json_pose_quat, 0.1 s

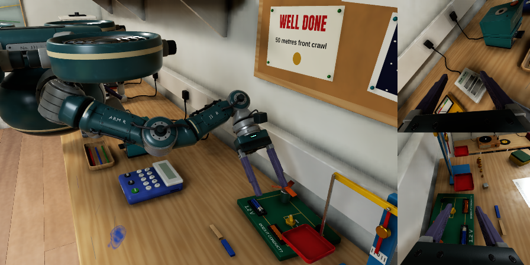R 433 -476 123, 1 -70 -71, -98 12 -14, 58. L 223 323 122, 73 -41 -55, -66 -63 -40, 80. Camera 18 -933 537, 40 82 -41, 90 -44 0
{"right": {"position": [0.433, -0.476, 0.123], "rotation": [0.238, 0.592, -0.711, 0.296], "gripper": 0.058}, "left": {"position": [0.223, 0.323, 0.122], "rotation": [0.000, 0.770, -0.428, 0.473], "gripper": 0.080}}

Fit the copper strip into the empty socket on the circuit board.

{"done": true}
